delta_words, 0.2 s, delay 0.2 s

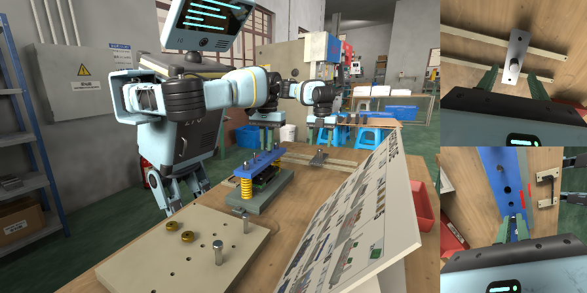R 148 223 729, -1 100 0, -81 -1 59, 13. L 420 283 929, 0 100 0, 81 0 -59, 62. Base. Camera 377, -2 28 96, 100 6 0

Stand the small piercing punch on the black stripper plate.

R down 9 tipaway 0 close 13
